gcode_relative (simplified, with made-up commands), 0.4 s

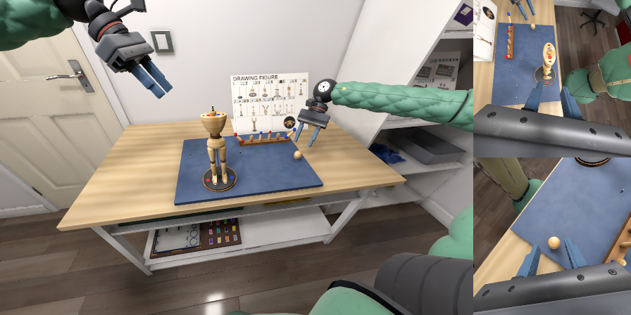R 594 -451 101, -34 46 -82, 80 60 0, 48. L 592 26 354, -23 -53 -81, -92 39 0, 34. Camera 142 -28 486, 73 -22 -65, -29 -96 0

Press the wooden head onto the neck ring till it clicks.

T1 G91 G1 X-2.9 Y3.7 Z-10.4
T2 G91 G1 X-0.3 Y0.1 Z0.2
